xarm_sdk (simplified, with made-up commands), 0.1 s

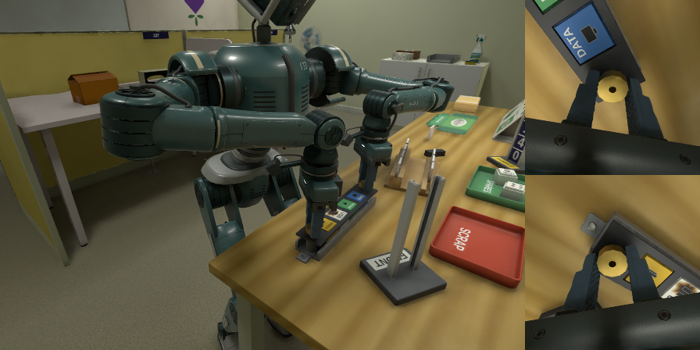R 377 -104 894, 0 0 -100, -89 45 0, 28. L 306 145 893, -1 0 -100, -90 44 1, 28. Base. Camera 740 -466 1266, -75 49 -45, 55 84 0
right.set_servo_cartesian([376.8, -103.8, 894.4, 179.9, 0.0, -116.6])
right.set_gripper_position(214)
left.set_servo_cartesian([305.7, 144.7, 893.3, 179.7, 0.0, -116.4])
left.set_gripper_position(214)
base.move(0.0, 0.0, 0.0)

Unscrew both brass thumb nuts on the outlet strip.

right.set_servo_cartesian([376.8, -103.8, 896.3, 179.9, 0.0, -115.1])
right.set_gripper_position(2)
left.set_servo_cartesian([305.7, 144.7, 896.2, 179.7, 0.0, -114.9])
left.set_gripper_position(3)
